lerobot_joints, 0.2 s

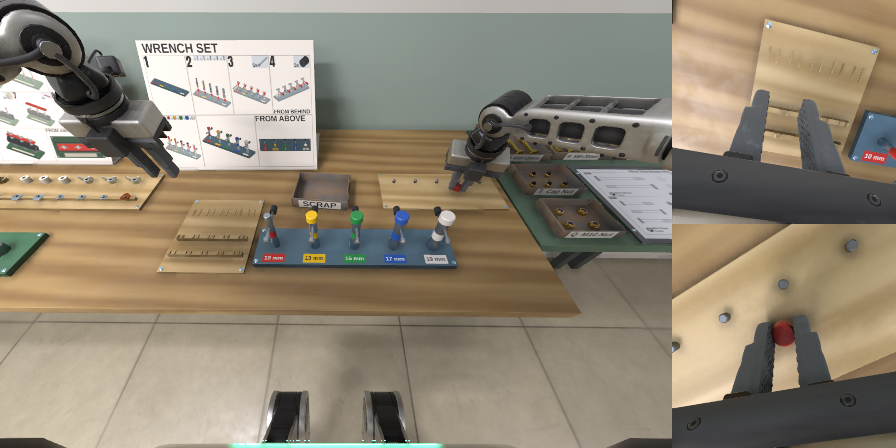R joints 91 43 -109 75 -97 63 -128, 579 -303 27, 25 -7 -97, -29 -96 0, 18. L joints 112 63 -108 104 -88 79 -141, 473 312 155, 21 -1 -98, -1 -100 0, 25. Torso joints 358. Base. Head 0 50. Camera 117 0 426, 64 0 -77, 0 -100 0
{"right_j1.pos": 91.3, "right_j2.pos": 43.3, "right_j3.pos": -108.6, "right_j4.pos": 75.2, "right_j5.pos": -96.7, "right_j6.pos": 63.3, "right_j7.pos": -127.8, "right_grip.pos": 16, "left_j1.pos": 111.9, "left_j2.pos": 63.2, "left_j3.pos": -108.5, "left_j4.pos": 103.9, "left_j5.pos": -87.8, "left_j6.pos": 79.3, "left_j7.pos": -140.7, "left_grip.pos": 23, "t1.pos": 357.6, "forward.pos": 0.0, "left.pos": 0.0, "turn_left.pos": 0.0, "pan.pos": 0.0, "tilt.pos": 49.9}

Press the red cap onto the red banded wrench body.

{"right_j1.pos": 94.5, "right_j2.pos": 43.3, "right_j3.pos": -107.9, "right_j4.pos": 79.9, "right_j5.pos": -96.9, "right_j6.pos": 67.0, "right_j7.pos": -123.8, "right_grip.pos": 0, "left_j1.pos": 111.8, "left_j2.pos": 63.2, "left_j3.pos": -108.5, "left_j4.pos": 103.9, "left_j5.pos": -87.8, "left_j6.pos": 79.2, "left_j7.pos": -140.8, "left_grip.pos": 23, "t1.pos": 357.6, "forward.pos": 0.0, "left.pos": 0.0, "turn_left.pos": 0.0, "pan.pos": 0.0, "tilt.pos": 49.9}
